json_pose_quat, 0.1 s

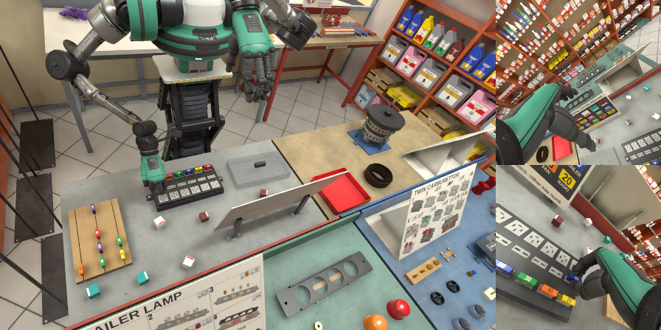R 358 -255 57, 0 -2 -100, 100 -4 0, 2, tips 17 35 124, 27 52 125, 9 53 124, -10 43 57, -21 41 52. L 489 -84 555, 0 0 -100, -100 0 0, 96, tips 15 12 123, 21 -106 124, 4 -106 125, -13 -107 122, -28 -104 102. Base. Camera 940 -364 871, -52 43 -74, 45 87 19
{"right": {"position": [0.358, -0.255, 0.057], "rotation": [0.010, 0.720, 0.694, -0.007], "gripper": 0.002, "thumb": [0.017, 0.035, 0.124], "index": [0.027, 0.052, 0.125], "middle": [0.009, 0.053, 0.124], "ring": [-0.010, 0.043, 0.057], "little": [-0.021, 0.041, 0.052]}, "left": {"position": [0.489, -0.084, 0.555], "rotation": [0.001, 0.707, -0.707, 0.000], "gripper": 0.096, "thumb": [0.015, 0.012, 0.123], "index": [0.021, -0.106, 0.124], "middle": [0.004, -0.106, 0.125], "ring": [-0.013, -0.107, 0.122], "little": [-0.028, -0.104, 0.102]}, "base": [0.000, 0.000, 0.000]}

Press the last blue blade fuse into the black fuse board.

{"right": {"position": [0.355, -0.254, 0.044], "rotation": [0.004, 0.720, 0.694, -0.011], "gripper": 0.000, "thumb": [0.021, 0.069, 0.107], "index": [0.020, 0.037, 0.117], "middle": [0.004, 0.038, 0.116], "ring": [-0.010, 0.043, 0.056], "little": [-0.022, 0.042, 0.051]}, "left": {"position": [0.490, -0.085, 0.555]}}
